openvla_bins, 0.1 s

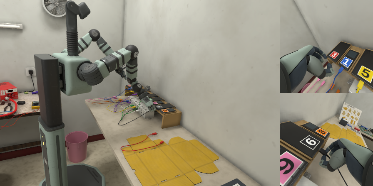R 95 127 1320, 34 79 50, 46 33 -83, 4, tips 14 26 90, 15 49 92, 5 37 62, -8 34 55. L -123 -124 1656, 43 83 36, 12 34 -93, 11, tips 14 -23 90, 15 -56 92, 5 -36 62, -8 -34 55. Base. Camera 647, 8 -94 -33

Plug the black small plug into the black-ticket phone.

128 128 128 128 128 128 0 128 130 127 129 126 128 128 128 128 128 128 127 128 128 128 128 128 128 34 128 128 128 128 128 128 128 128 128 128 128 128 128 128 128
